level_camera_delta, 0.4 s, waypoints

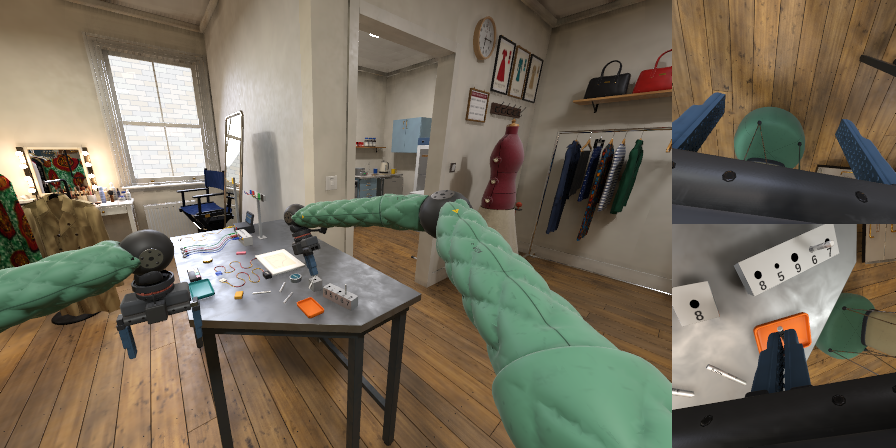R -78 418 796, 30 91 -29, 58 -42 -70, 4. L -366 401 444, 0 100 0, 87 0 49, 110. Camera 533, 0 29 96, 100 0 0

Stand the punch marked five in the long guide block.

R567497517541535472496 L500500500500500500500
